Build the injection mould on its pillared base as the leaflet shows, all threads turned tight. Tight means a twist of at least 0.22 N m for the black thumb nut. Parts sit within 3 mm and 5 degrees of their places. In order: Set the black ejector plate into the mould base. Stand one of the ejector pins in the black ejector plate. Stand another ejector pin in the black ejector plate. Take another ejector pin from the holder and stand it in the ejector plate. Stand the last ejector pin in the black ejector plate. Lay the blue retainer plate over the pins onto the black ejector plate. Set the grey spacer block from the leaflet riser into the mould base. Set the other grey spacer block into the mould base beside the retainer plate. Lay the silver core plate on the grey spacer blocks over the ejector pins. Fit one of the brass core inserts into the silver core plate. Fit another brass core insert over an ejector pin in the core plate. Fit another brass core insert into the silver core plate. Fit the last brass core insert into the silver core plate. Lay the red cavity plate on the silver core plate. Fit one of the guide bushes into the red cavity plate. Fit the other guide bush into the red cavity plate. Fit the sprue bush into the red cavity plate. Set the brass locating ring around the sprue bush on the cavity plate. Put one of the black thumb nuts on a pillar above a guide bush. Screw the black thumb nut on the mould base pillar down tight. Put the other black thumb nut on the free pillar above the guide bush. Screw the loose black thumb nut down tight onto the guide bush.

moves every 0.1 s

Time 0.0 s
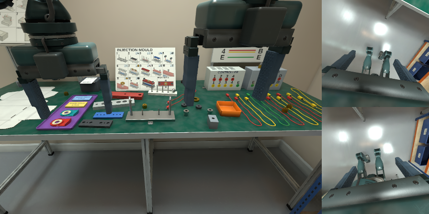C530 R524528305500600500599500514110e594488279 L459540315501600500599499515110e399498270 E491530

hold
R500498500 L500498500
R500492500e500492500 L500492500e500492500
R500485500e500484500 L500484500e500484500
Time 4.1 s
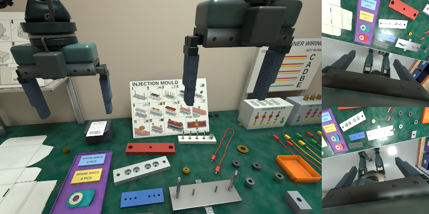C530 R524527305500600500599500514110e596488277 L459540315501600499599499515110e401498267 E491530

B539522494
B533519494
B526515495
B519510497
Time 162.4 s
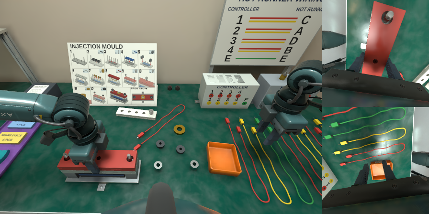C543 R580599322500600499498499400038e627531265 L452611309500600500502500600058e385530287 E500543

hold
hold
hold
L500502500500500500512
hold
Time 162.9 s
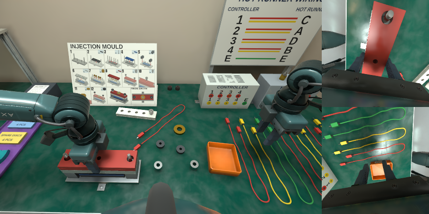C543 R580599322500600500498500400038e627531265 L453611309500600500501500600062e385530288 E500543

hold
L500501500
L500495500
L500484500
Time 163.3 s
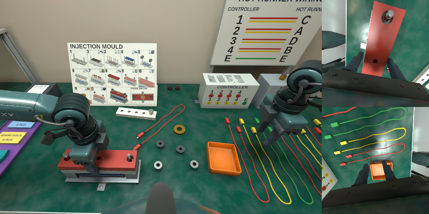C543 R580599322500600499498499400038e627531265 L453611309500600500502500600070e385530288 E500543

L508476501
L522474501
L537478503e527483523
L547484504
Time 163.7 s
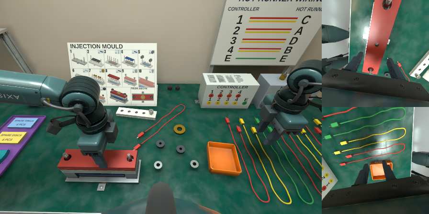C543 R580598322500600500498500400038e627531265 L463600309500600500502500600070e391524292 E500543

L553489505500499500476
L555494504
L554502504
L551513504e551505523
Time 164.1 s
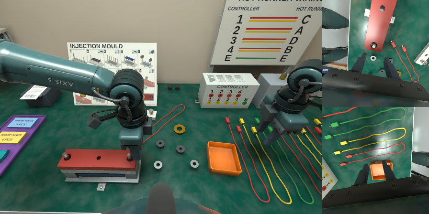C543 R580598322500600500498500400038e627531265 L486599311500600499501501600046e411522305 E500543

L543526504
L531539503501500499500
L518543502
L508536501
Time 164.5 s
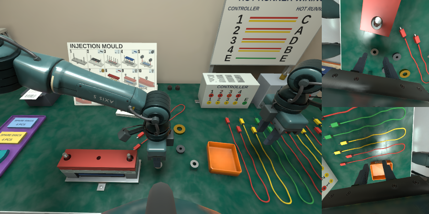C543 R580598322500600500498500400038e627531265 L497612312500600499500501600046e427530311 E500543

L501523501
L499511500
hold
hold
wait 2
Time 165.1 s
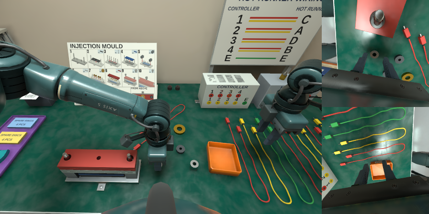C543 R580598322500600500498500400038e627531265 L498618312501600500500500600046e428533311 E500543

L500507499
L500515498
L499519498
L499516499
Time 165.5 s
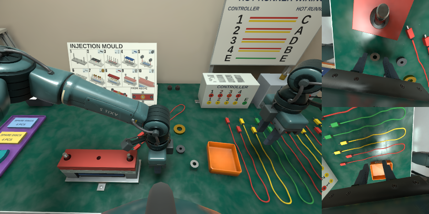C543 R580598322500600500498500400038e627531265 L498623311500600500500500600046e429536312 E500543

L500509499
hold
hold
L500500500500501500460
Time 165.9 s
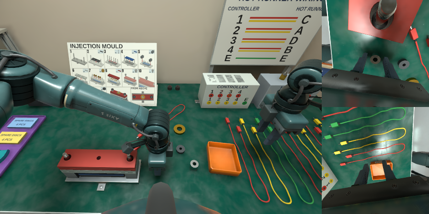C543 R580598322500600500498500400038e627531265 L498625311501600500500500600046e430538312 E500543

L500500500500501500460
L500500500500500500460
hold
hold
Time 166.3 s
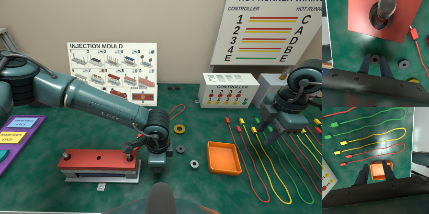C543 R580598322500600500498500400038e627531265 L498625311501600500501500600027e430538312 E500543

hold
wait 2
L500489500
L500477500
L500461500
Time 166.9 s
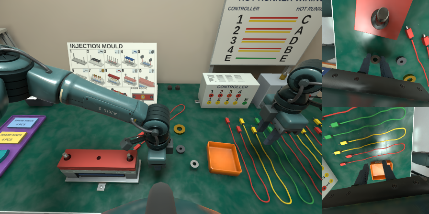C543 R580598322500600499498499400038e627531265 L498621311501600500501500600027e429535311 E500543

L497450500e491468495
L491443500
L483443499
L471449499
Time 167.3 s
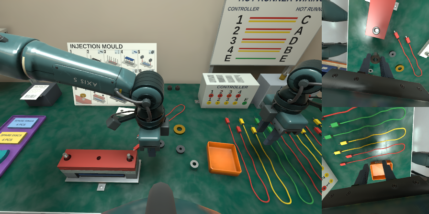C543 R580599322500600499498499400038e627531265 L493596311501600500501500600027e421522308 E500543

L459457499
L449469499
L443481498
L439492498e446503463
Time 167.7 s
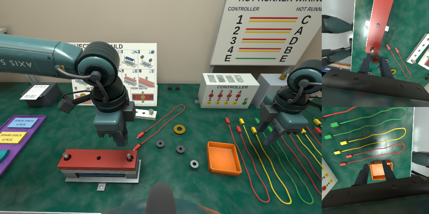C543 R580598322500600499498499400038e627531265 L471584310501600500501500600027e401517297 E500543

L437499498e447508458
L437502498499501501500e451513455
L438503498e456517453
L440504498e462518452
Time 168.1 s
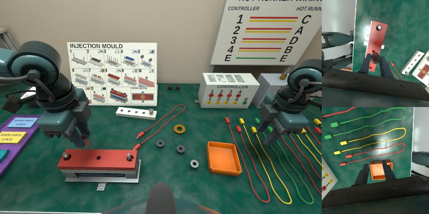C543 R580598322500600499498499400038e627531265 L448584310501600500502500600027e380522279 E500543

L444504498e470516454
L456503498
L470502499
L484502500
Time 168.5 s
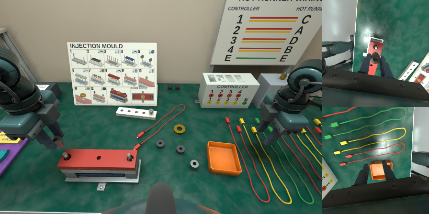C543 R580598322500600500498500400038e627531265 L429585309500600500502500600027e370527263 E500543

hold
hold
hold
hold
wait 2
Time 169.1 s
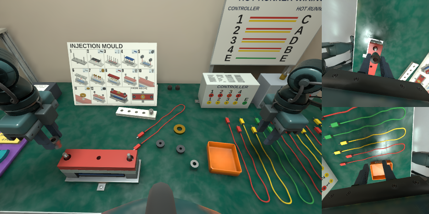C543 R580598322500600500498500400038e627531265 L429586309500600500502500600027e370528262 E500543

L501509500
L502518500
L501521500
L499518500
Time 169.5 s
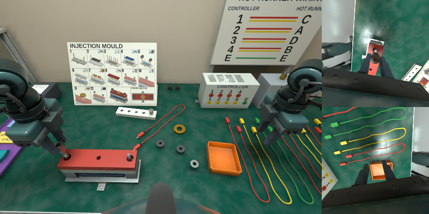C543 R580598322500600499498499400038e627531265 L429591309500600500502500600027e370529263 E500543

L498513500
L497510499
L498510500
L500513500
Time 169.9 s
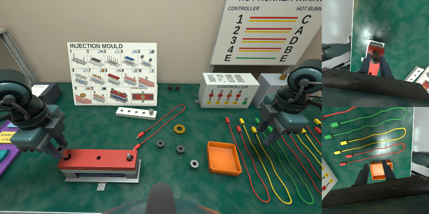C543 R580598322500600500498500400038e627531265 L428597309500600500502500600027e370531263 E500543

L501518500
L501521500
L500518500
L500513499
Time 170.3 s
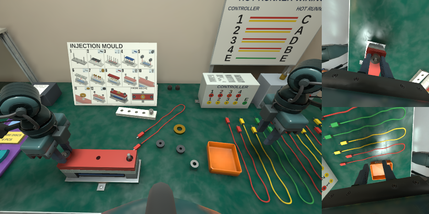C543 R580598322500600500498500400038e627531265 L428605309500600500502500600027e370533265 E500543

L501506499
hold
hold
L501501499500500500513
hold
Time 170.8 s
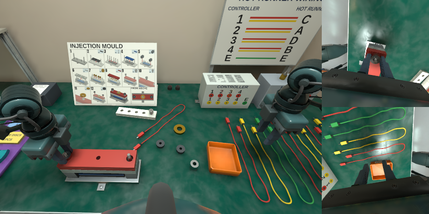C543 R580598322500600500498500400038e627531265 L428606309500600500502500600029e370534265 E500543

hold
hold
R494501499500500500508 L500494500
R485503497 L500484500
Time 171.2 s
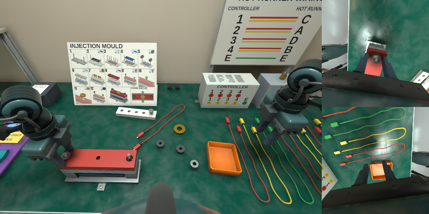C543 R579598322500600499498499400039e627531265 L428605309500600500502500600040e370533265 E500543

R472507495 L498473506
R458510493 L496466514e502486501
R449512491501499500500 L492470528
R445513490e474496538 L487482542
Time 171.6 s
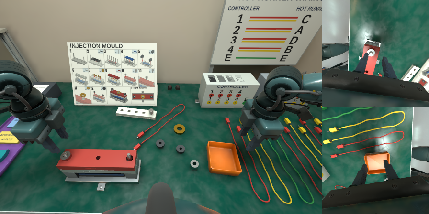C543 R563602319500600500498500400046e622530275 L427593315500600501502499600040e371529265 E500543

R444514490e470496540 L485497551
R444516490 L484506554
R447519491 L487513546
R453521492 L491517531
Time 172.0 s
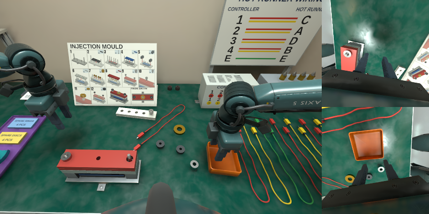C543 R540609315500600500499500400046e608531292 L421594336501600500502500600040e377528276 E500543

R463521493 L495515517
R477519495 L497508507
R490514498
R497507500
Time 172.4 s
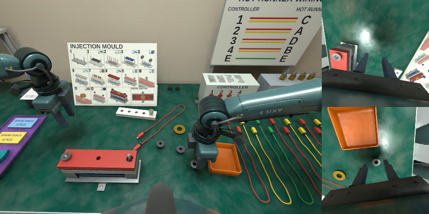C543 R529617312500600500499500400046e598536300 L420598340500600500502500600040e379529279 E500543

hold
R500500500
hold
hold
R498509499
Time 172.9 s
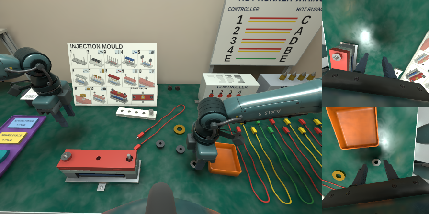C543 R529618313499600500499500400046e598536300 L420598340500600500502500600040e378529279 E500543

R496517499
R497520499e491507505
R498517500e494505505
R500510500e497506501
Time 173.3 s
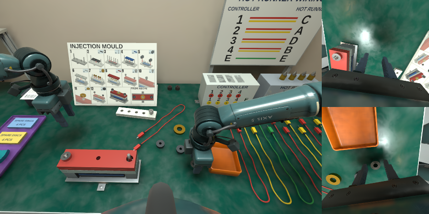C543 R527624312499600500499500400046e596539301 L420598340500600500502500600040e378529279 E500543

Re500502500
hold
R500500500
hold
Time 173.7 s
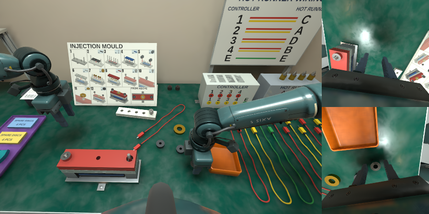C543 R527625312499600500499500400046e596539301 L420598340500600500502500600040e378529279 E500543

R500500500500499500460
R500500500500499500460
R500500500500500500460
hold
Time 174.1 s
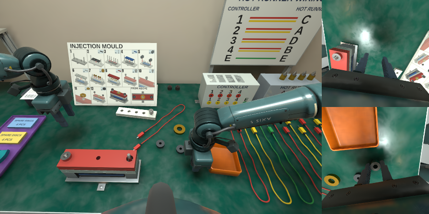C543 R527625312499600500499500400028e596539301 L420598340500600500502500600040e378529279 E500543

hold
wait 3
R500490500
R498478500
R490464500
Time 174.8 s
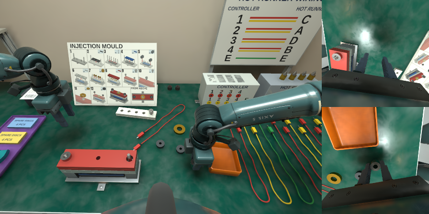C543 R527621312499600500499500400027e596537301 L420598340500600500502500600040e378529279 E500543

R481456499
R469455497
R458460496
R450466496
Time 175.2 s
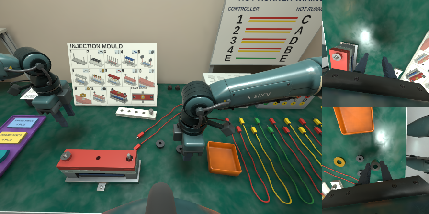C543 R515604311499600500499500400027e588529305 L420598340500600500502500600040e378529279 E500543

R447471496500501500500
R445475496e448487512
R444478495e446487508
R446480495
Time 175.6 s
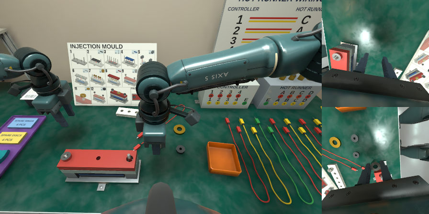C543 R493593309500600499498499400027e567523310 L420598340500600500502500600040e378529279 E500543

R451482496501500500500
R462486497
R474490498
R487495499500500501500
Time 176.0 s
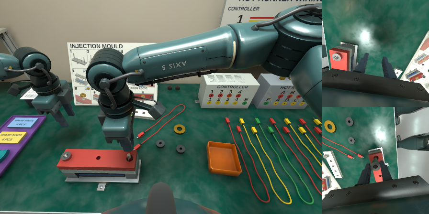C543 R476587308500600500498500400027e551521310 L420598340500600500502500600040e378529279 E500543

hold
R500500500
hold
hold
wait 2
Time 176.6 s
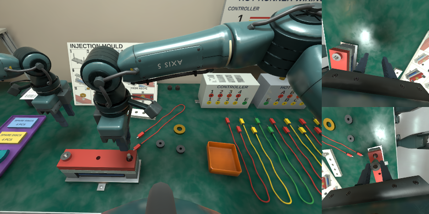C543 R475586308500600500498500400027e550521310 L420598340500600500502500600040e378529279 E500543

R499509501
R497519501
R498522500
R500518500
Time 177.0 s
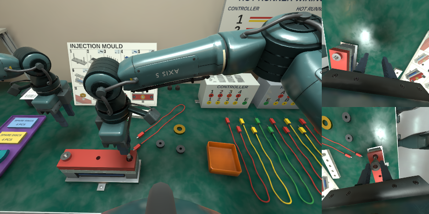C543 R474591308500600500498500400027e549524310 L420598340500600500502500600040e378529279 E500543

R502513499
R503510499
R501510500
R500512500
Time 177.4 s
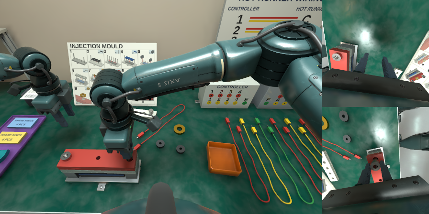C543 R475597308500600500498500400027e549526311 L420598340500600500502500600040e378529279 E500543

R499518500
R500522500
R500519500
R500512500
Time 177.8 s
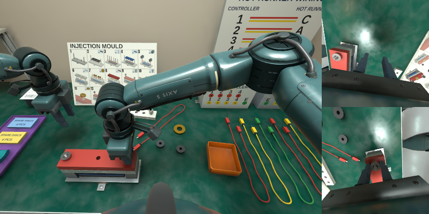C543 R475605308500600500498500400027e548531311 L420598340500600500502500600040e378529279 E500543

hold
R500502500
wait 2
R500502500500500500513
hold
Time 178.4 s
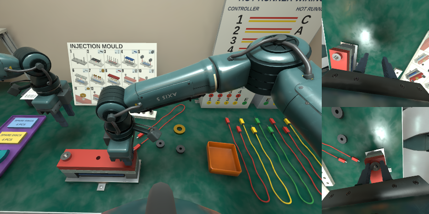C543 R475606308500600500498500400028e548531311 L420598340500600500502500600040e378529279 E500543

hold
hold
R500495499 L506501503500499500500
R500485499 L517503508500497499500
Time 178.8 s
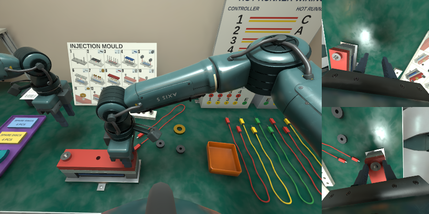C543 R475606308500600500498500400040e548531311 L420598341500600500501500600040e379529279 E500543

R506474501 L531506516500494497500
R516469503 L545509523500490495500
R532472505 L554510528501487494500
R550482507 L558510530502485493500
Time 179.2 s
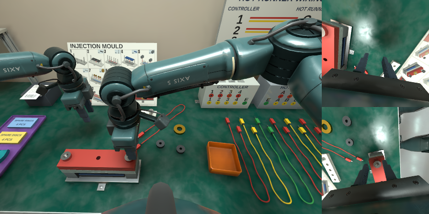C543 R482594309499600500498500400040e556525311 L437601349506600500488500599040e389530291 E500543

R562492508 L559511530502484493500e538507532
R565499508 L560511531502483493500e542505530
R565502508e561498483 L559511532503484493500e543509527
R565505508e560500478 L558512532504485493500e544513523
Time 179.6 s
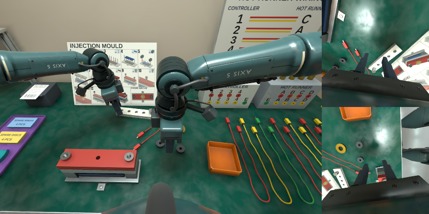C543 R508592312499600500498500400040e582523306 L462606362515599505466501594040e406533304 E500543

R565505509e558503473 L557512531504487494500
R565506509499500499500e556507469 L555514529503489495500
R565505509e552507465 L545514524502493497500
R565505508e548508461 L530515516
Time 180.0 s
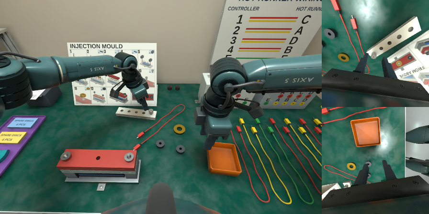C543 R535595316499600500498500400040e605525293 L484612373521597510451501587040e426540311 E500543

R565505508e542509459 L516511510
R564505508e537510458 L506506505
R563505509500500500500e531511459 L501501502501500500500
R561505508e526508460 L499500500
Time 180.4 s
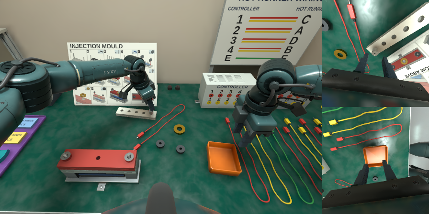C543 R562597320500600500498500400040e622530275 L489615375521597511451501587040e432543312 E500543

R553505507e517507470
R538503505
R523501503
hold
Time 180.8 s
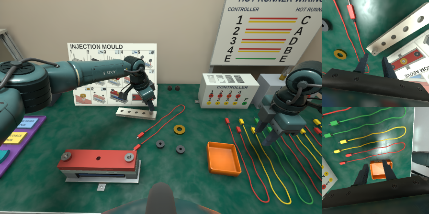C543 R579599322500600500498500400040e628532265 L489615375521597512451500587040e432543312 E500543

R502500501
hold
hold
hold
L504508501
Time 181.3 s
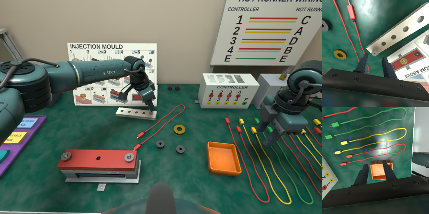C543 R580599322500600500498500400040e628532265 L489615375521597512451500587040e432543312 E500543

L507517502
L506521501
L502518500
L500511500
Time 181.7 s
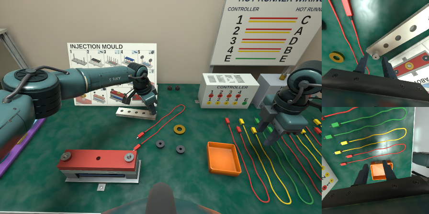C543 R580599322500600500498500400040e628532264 L491622376521597511451500587040e436547312 E500543

hold
hold
L500499500500500500460
hold
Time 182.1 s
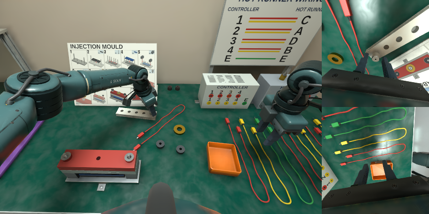C543 R580599322500600500498500400040e628532265 L491624376521597512451500587035e436548312 E500543

hold
hold
hold
hold
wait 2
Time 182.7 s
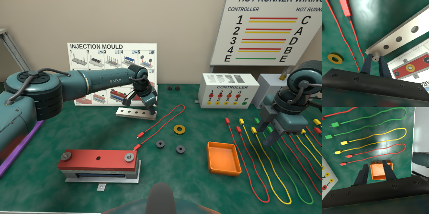C543 R580599322500600500498500400040e628532265 L491624376521597511451500587021e436548312 E500543

L500490500
L499479499500502500500
L496467493500510500500
L492462484500520500500
